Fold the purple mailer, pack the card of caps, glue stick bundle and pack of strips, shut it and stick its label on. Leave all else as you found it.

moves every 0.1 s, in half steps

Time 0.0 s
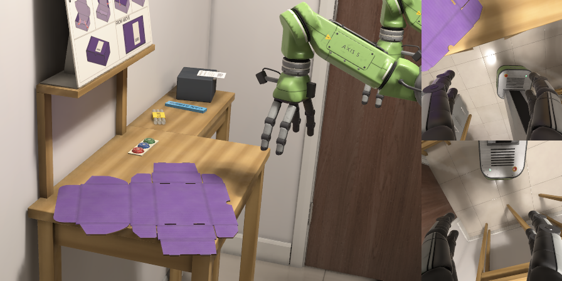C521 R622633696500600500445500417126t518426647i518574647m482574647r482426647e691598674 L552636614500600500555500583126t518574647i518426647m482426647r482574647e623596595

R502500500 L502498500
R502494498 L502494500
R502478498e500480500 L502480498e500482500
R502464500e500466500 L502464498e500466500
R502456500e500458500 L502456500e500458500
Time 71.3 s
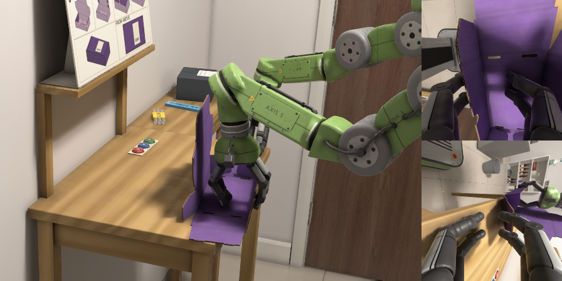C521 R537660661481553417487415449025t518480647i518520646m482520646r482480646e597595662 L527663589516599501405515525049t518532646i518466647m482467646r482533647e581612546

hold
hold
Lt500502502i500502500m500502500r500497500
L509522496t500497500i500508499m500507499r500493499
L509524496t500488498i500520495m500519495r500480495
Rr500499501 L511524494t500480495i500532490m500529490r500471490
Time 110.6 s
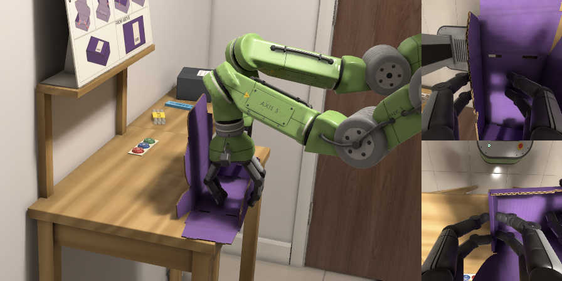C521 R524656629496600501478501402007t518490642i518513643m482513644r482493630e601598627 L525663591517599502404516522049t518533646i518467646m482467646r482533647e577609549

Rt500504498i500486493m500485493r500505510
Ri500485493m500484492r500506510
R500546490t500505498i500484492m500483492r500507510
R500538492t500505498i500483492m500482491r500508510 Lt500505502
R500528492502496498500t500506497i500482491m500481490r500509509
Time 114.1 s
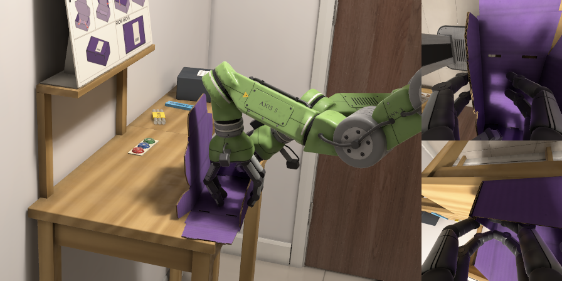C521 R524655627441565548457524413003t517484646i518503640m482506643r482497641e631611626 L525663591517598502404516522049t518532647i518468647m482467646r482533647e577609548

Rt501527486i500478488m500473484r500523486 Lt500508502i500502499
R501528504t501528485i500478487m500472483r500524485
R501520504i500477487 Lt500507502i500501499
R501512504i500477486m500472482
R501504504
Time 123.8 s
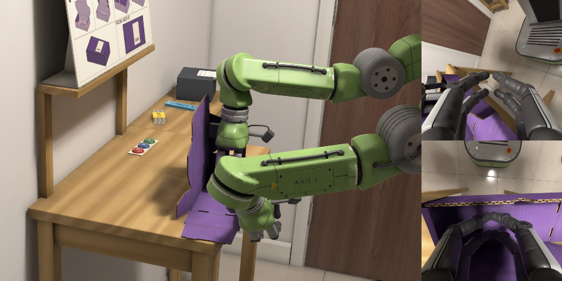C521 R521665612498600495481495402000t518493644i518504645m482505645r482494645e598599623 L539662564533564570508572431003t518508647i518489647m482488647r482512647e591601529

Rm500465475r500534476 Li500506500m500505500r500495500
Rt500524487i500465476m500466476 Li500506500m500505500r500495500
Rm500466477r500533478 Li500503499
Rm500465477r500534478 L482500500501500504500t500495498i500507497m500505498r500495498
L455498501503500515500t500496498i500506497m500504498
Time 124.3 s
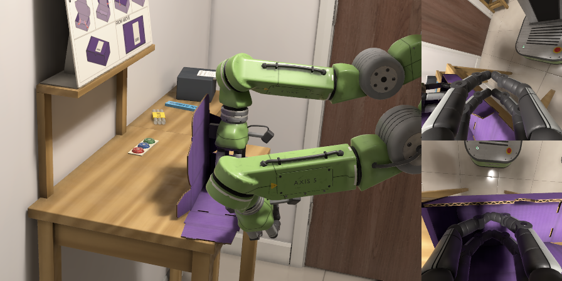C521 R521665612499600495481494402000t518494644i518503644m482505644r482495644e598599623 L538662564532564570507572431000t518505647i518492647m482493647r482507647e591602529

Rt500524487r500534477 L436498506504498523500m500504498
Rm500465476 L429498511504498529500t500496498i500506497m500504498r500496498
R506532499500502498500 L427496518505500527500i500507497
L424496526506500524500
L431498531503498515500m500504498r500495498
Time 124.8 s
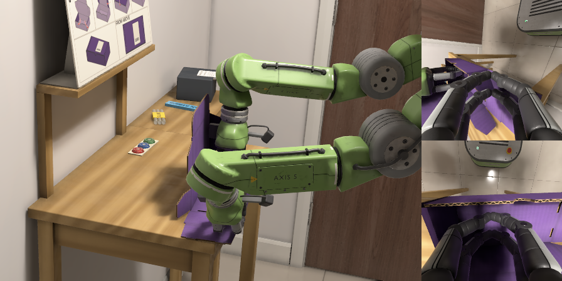C521 R521665612499600495481495402000t518494644i518503644m482505645r482495644e597599623 L519661567517566573490575435000t518505647i518493647m482494646r482507646e583604529

L450500535i500506497
L472502539497498504500
L492504543493498503500
L509506547487500502500t500497498i500505498r500496498
L520508545481500502500
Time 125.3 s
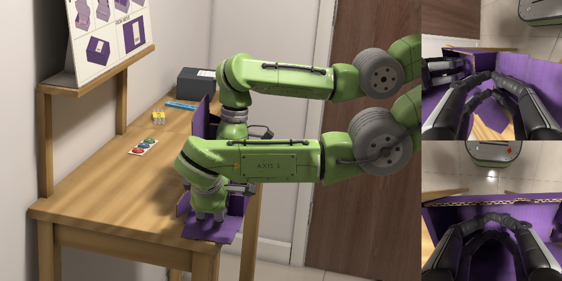C521 R521665612499600495481495402000t518494644i518503644m482505645r482495644e598599623 L514662578515570570487571431000t518505647i518493647m482494646r482506646e579604532

L522506535483500505500
L522504523489500504500
L519502516491500502500
L518502512494500501500
L513500509496500499500t500497498i500504498
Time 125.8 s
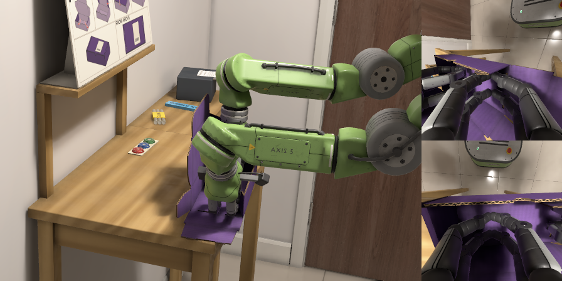C521 R521665612499600495481495402000t518494644i518503644m482505645r482495644e597599623 L520663584513578561485563424000t518505647i518493647m482494646r482506646e587605533

L504496503498500500500
L491498482506500499500m500504498
L480502455517500495500
L474502434524500494500
L472498423522500494500
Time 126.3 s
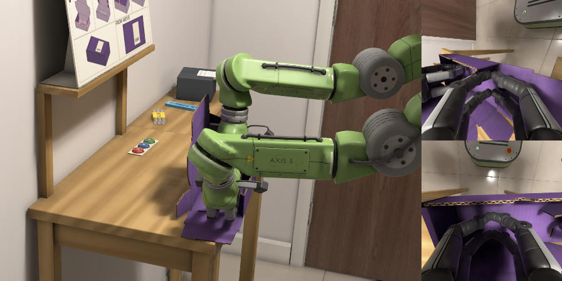C521 R521665612499600495481495402000t518494644i518503644m482505645r482495644e598599623 L518662576514571569487570430000t518505646i518493646m482494646r482506646e584604531

L479498441513500496500
L487500475506500499500m500503498
L496502497t500498498r500497498
hold
L498502502498500500500t500498499
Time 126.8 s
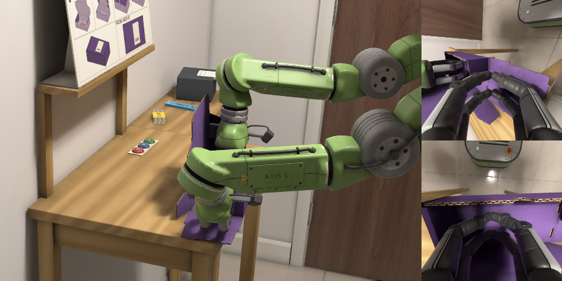C521 R521665612499600495481495402000t518494644i518503644m482505645r482495644e598599623 L515661568515566574488575435000t518506646i518493646m482493645r482506646e581604529

L494502499r500497499
L474498475
L450496452m500503499
L426496461
L409500488
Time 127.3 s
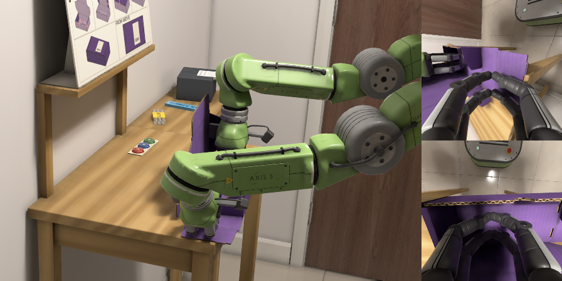C521 R521665612499600495481495402000t518494644i518503644m482505645r482495644e597599623 L506660561515566574488575435000t518506646i518493646m482493645r482506646e570601526

L400502511
L400502523498500502500m500504499
L412504536498498510500
L425506549499498518500
L464510560499498526500
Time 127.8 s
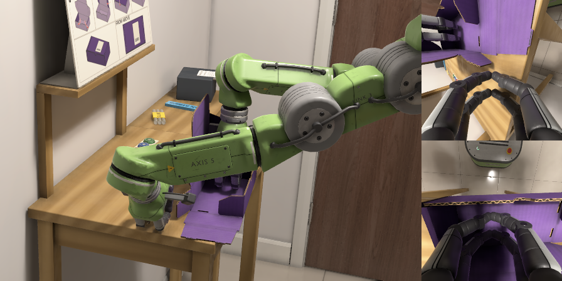C521 R521665612499600495481495402000t518494644i518503644m482505645r482495644e598599623 L482661568512566574484575436000t518506646i518493646m482494646r482507646e547592527

L500510561500498533500
L539508532498498520500
L558500495498498502500
L570500475501500486500
R506532499 L578502476505500476500
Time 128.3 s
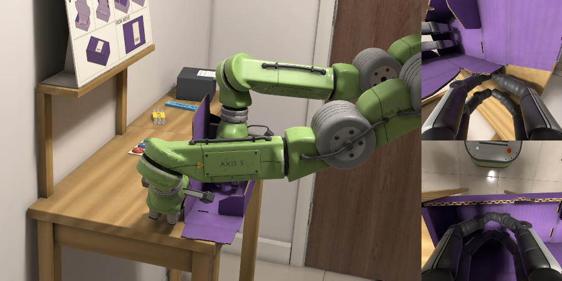C521 R521665612499600495481495402000t518494644i518503644m482505645r482495644e597599623 L492661572504568573477572434000t518506646i518493646m482494646r482507646e564602529

L580502485503500474500
L580502495498502477500
L568500507499502485500i500503499
L551502518
L533504531498502498500
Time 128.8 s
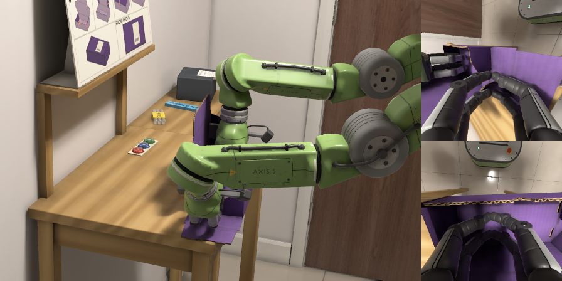C521 R521665612499600495481495402000t519494644i518503644m482505645r482495644e597599623 L511661572514567573488574434000t518506646i518493646m482494646r482507646e577604529

L516504542492502498500
L503506549485502501500
L494508550481500502500
L488508540485500503500
L482504527489500502500
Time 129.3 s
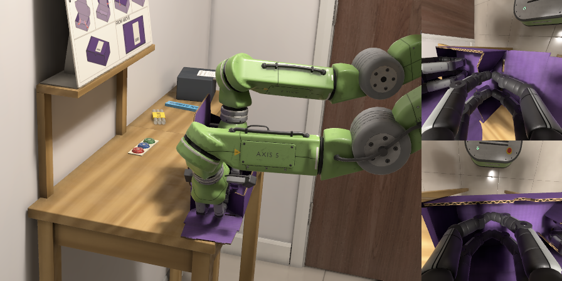C521 R521665612499600495481495402000t518494644i518503644m482505645r482495644e597599623 L513662583513575564486566426000t518506646i518493646m482494646r482507646e579604534

L482502521492500500500
L482502519494500501500
L488500512m500503499
L495494503498500502500t500490495i500513493m500512493r500487493
L498472500497500506500t500483491i500523487m500522487r500477487
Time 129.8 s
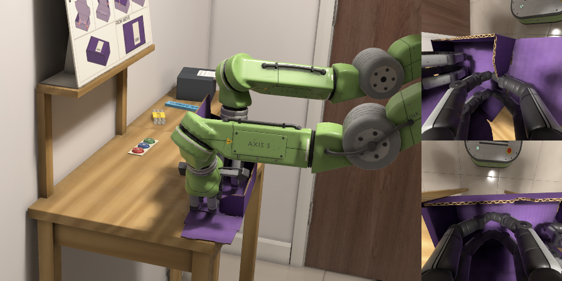C521 R521665612499600495481495402000t519494644i518503644m482505645r482495644e597599623 L510662587513578561485562423000t518505646i518493646m482494646r482506646e577603536

L500448498495500507500t500487494i500518491m500517491r500483491
L502436492497500507500t500486494i500519490m500518491r500481491
L503440486499500506500t500484492i500523487m500521488r500478488
L500462490t500481489i500527484m500525485r500474485
Lt500479487i500531481m500529482r500471482
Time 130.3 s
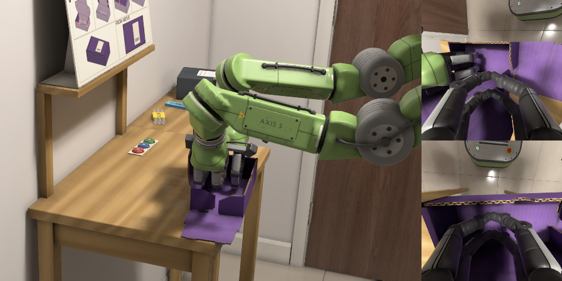C521 R521665612499600495481495402000t518494644i518503644m482505645r482495644e597599623 L510648584507581559482559421000t518504646i518494646m482495645r482505645e581601535

Lt500476485i500534478m500532479r500468479
Lt500474484i500537475m500535476r500465476
hold
L498502500t501477486i500533478m500531479r500469479
Lt501484490i500525485m500522486r500478486
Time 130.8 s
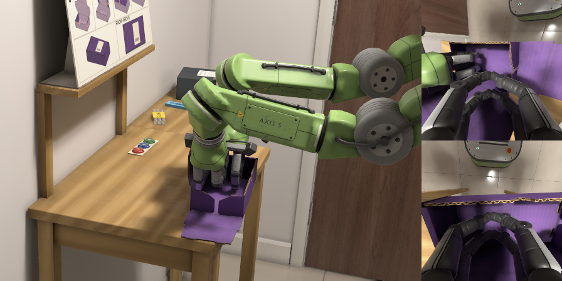C521 R521665612499600495481495402000t518494644i518503644m482505645r482495644e597599623 L510648584508581559482559421000t518503646i518494646m482495645r482505645e581601535

Lt500491495i500516492m500513493r500487493
L496496477507500495500t500494495i500513493m500510494r500490494
L496484436516500489500t500501498i500503497m500502498r500498498
L496486405523500486500t500509500i500493501m500493501r500507501
L494500395523500488500t500517501i500484502m500484502r500516502
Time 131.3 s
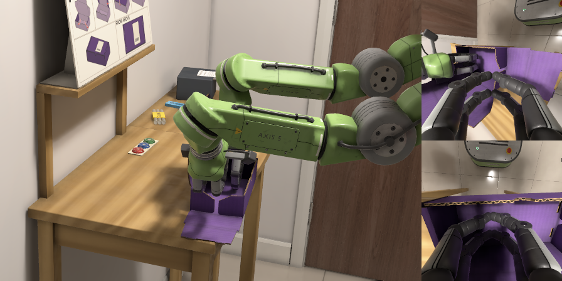C521 R521665612499600495481495402000t518494644i518503645m482505645r482495644e597599623 L511645570513572568487570429002t518510645i518491645m482491645r482508645e579599531

L498520394518502491500t500519501i500481502m500481502r500519502
L506534397515502495500t500512501i500486501m500486501r500514501
L520546406513500496500i500494500m500494500r500507500
L538552420509500498500t500499500r500501500
L545566448504500499500m500501500
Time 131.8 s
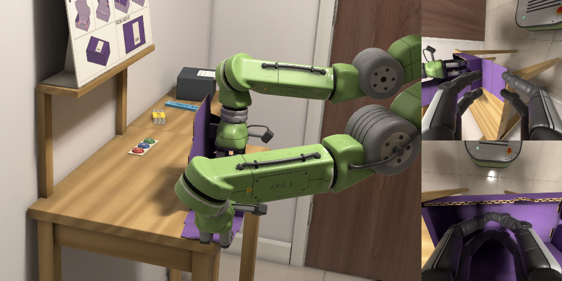C521 R521665612499600495481495402000t518494644i518503644m482505645r482495644e598599623 L517655545515562577489579439033t518524646i518476647m482476647r482524647e577600522

L540584485502500498500i500501500r500499500
L528572516r500499500
L515536536t500499500m500501500
L510510545i500501500r500499500
L507502546
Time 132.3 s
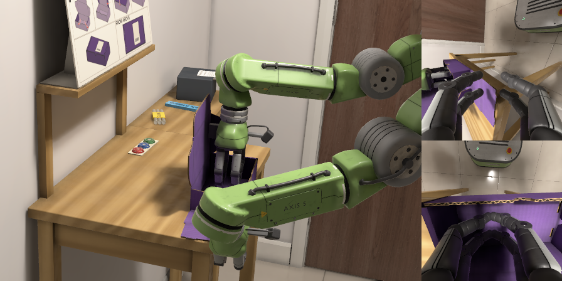C521 R521665612499600495481495402000t518494644i518503644m482505645r482495644e597599623 L523666551516561577489579440030t518523646i518477647m482477647r482523647e583605524

L505492536500500500500i500501500m500501500r500499500
L499476516
L489464506
L480464506t500499500
L473456515
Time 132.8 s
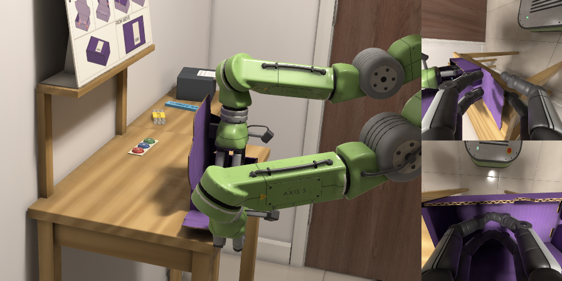C521 R521665612499600495481495402000t519494644i518503644m482505645r482495644e597599623 L521659555515561577489579440029t518522646i518478647m482478647r482523647e584604525

Re506508501 L466446526r500498499e481488502
L466440536
L471442543r500497499
L480450551r500499500
L487456559t500499500r500499500
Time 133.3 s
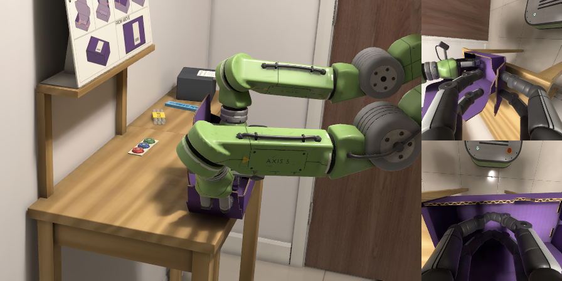C521 R521665612499600495481495402000t519494644i518503644m482505645r482495644e597599623 L515644566516562577489579439029t518523646i518478647m482478647r482522646e581600527

L492466564
L498476563
L494494531
L482514476
L477530440r500499500
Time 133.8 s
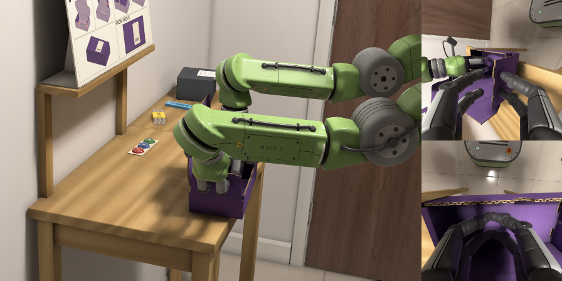C521 R521665612499600495481495402000t519494644i518504645m482505645r482495644e597599623 L512641571516561578489579440028t518522646i518478647m482478647r482522646e580599529

L480540437
L484540436502500500500t500497499i500505498m500504499r500496499
L484526428504500499500t500493498i500511496m500511497r500490497
L483520421504500499500t500492497i500512496m500512496r500489496
L481526421506500499500t500501501i500498501m500499501r500502501
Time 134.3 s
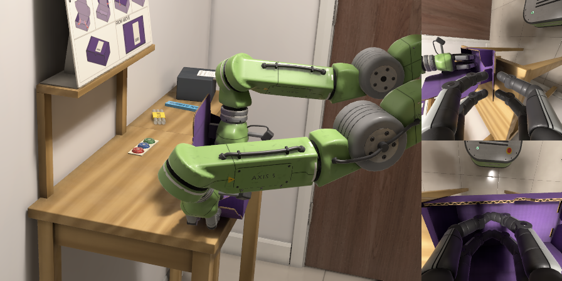C521 R521665612499600495481495402000t519494644i518503645m482505645r482495644e597599623 L509649552516558580489582443012t518515644i518487643m482487644r482513644e572598522

L485546440507500497500
L492552470507500497500i500493503r500507503
L497532495
hold
Lm500499500
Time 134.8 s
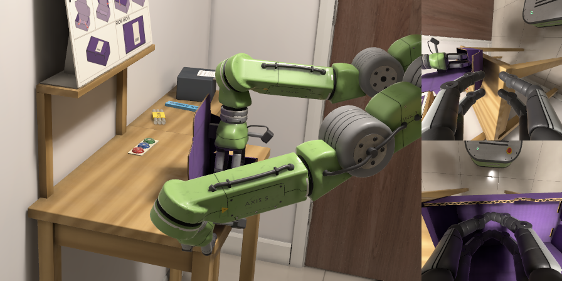C521 R521665612499600495481495402000t519494644i518503645m482505645r482495644e598599623 L507656546517554583490584447024t518520647i518480647m482481647r482520647e566599518

R500502502500500500500 L498500502500500500500
hold
R498502502i500464475
hold
L506498501
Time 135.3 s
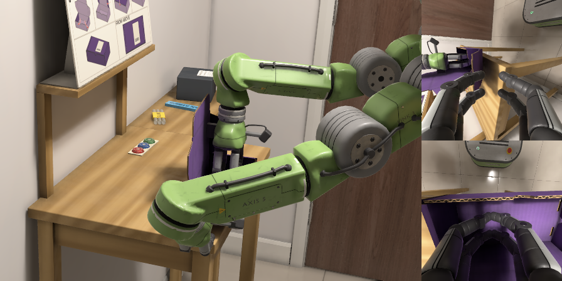C521 R520665612499600495481495402000t518495645i518504645m482504645r482495645e597599623 L507657545517554583490584447024t518520647i518480647m482480647r482520647e566599517

R508508502 L506492503
R510522500i500464474 L504474503495500503500
R512532500498500500500 L502476502493500503500
R512534500 L500520502500500500500
L498556500509500498500
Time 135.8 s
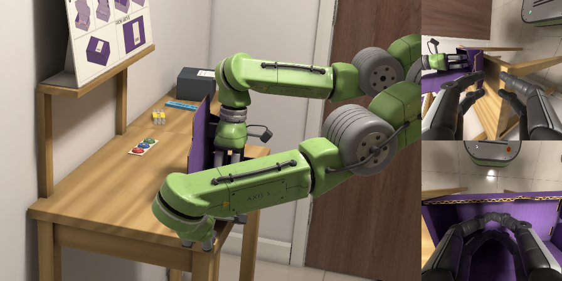C521 R520665612498600494481494402000t518495644i518504645m482504645r482495645e597599623 L507657546516555582490584446024t518520647i518480647m482480647r482520647e567599518

R512534500 L496544499
hold
hold
hold
hold
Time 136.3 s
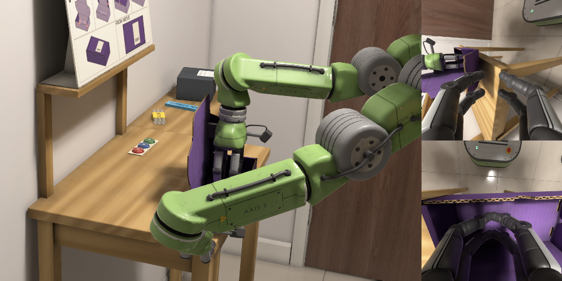C521 R520665612499600494481494402000t518495644i518504645m482504645r482495645e597599623 L507660546516553583490585448024t518520647i518480647m482480647r482520647e565600517

hold
hold
L502500502
L502500502
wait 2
L502500523
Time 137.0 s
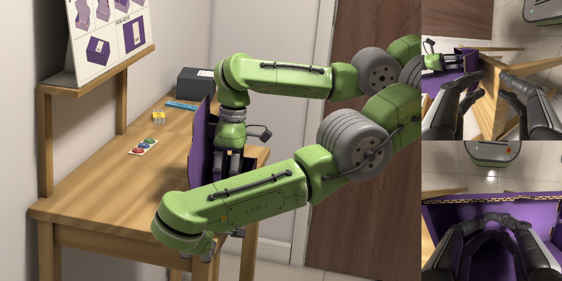C521 R520665612499600495481494402000t518495644i518504645m482504645r482495645e597599623 L507660546516553583490585448024t518520647i518480647m482480647r482520647e565601517

L504496542
L507486546496500501500
L508476542491500502500t500503500i500497500m500497500r500503500
L509472549487500502500t500505500i500495500m500494500r500505500
L509470557485500503500m500493500
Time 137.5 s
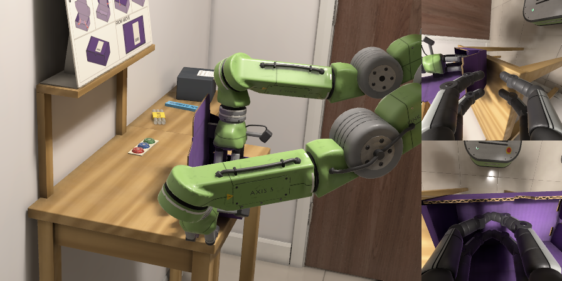C521 R520665612499600495481494402000t518495644i518504645m482504645r482495645e597599623 L509656557516558580489581443028t518522647i518478647m482478646r482522647e572602523

L512472563487500504500m500494500
L512474563489500502500
L510480553492500500500
L507484538492500500500
L504488529491500502500
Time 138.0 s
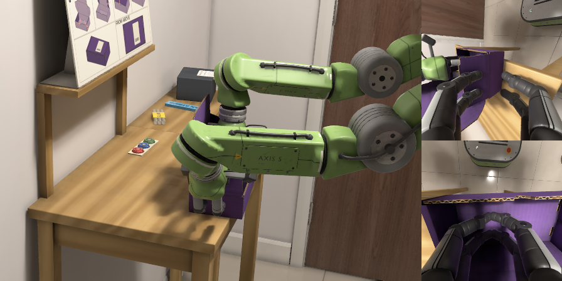C521 R520665612499600494481494402000t518495644i518504645m482504645r482495645e597599623 L512650571514567573487574434033t518525647i518475647m482474646r482525647e579601529

L503492525487500504500
L502496523483500503500
L504498523479500504500m500499501
L503500525473502505500i500499500
L505502527468502506500
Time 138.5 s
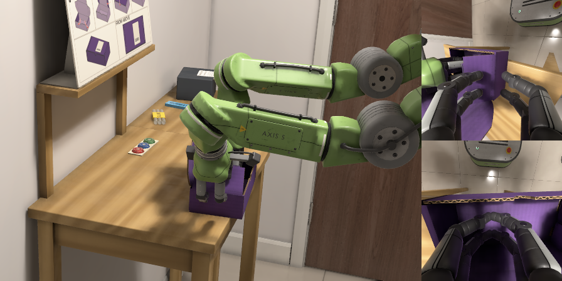C521 R520665612499600495481494402000t518495644i518504645m482504645r482495645e597599623 L513649576512579560485561422032t518525647i518477646m482476646r482525647e582601533

L504504523470500506500
L503506517475500505500i500497501
L502506513479500504500m500496502
L500508510479500504500i500497501
L502512513473500505500
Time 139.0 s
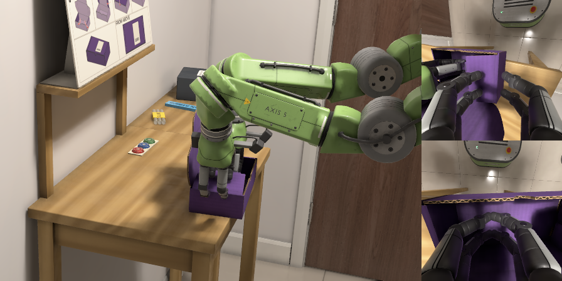C521 R520665612499600495481494402000t518495644i518504645m482504645r482495645e597599623 L514650580507591540482540410034t518525647i518475647m482475647r482525647e583600536

L501514515466500506500i500499500
L501518515468500506500i500501500m500497500
L502522513475500505500t500499500i500502500m500501500r500499500
L500524510477500504500
L501526506477500504500t500497500i500503500m500504500r500497500
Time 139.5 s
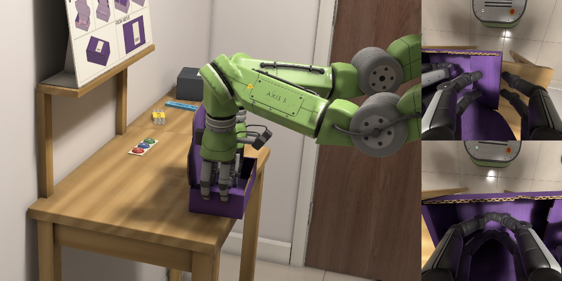C521 R520665612499600494481494402000t518495644i518504645m482504645r482495645e597599623 L514655582503599515481515403033t518524647i518475647m482474647r482524647e582600541

L500530502481500504500t500496499i500507498m500508498r500493498
L498532500485500503500t500494498i500510497m500510497r500491497
L498526498489500502500
L500520498493500503500t500496499i500504499m500504499
L500516498496500501500t500496499i500503500m500503499r500494499
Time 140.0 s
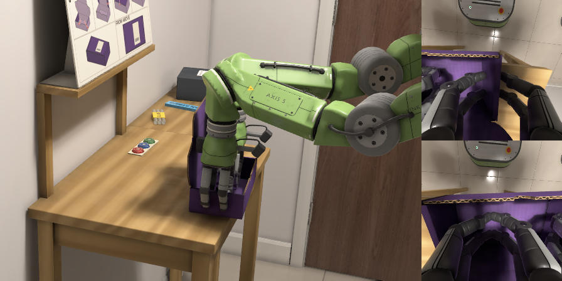C521 R520665612499600494481494402000t518495644i518504645m482504645r482495645e597599623 L514661582500600502481502402020t518519645i518484644m482483645r482519645e581601544

L500516498496500499500t500496499i500503500m500503499r500493499
L498512498t500494499i500507499m500506499r500490498
L500510498498500500500t500493498i500508498m500508498r500489497
L501510496t500493498i500510497m500509498r500488496
L499512496t500492497i500511496m500511497r500488496
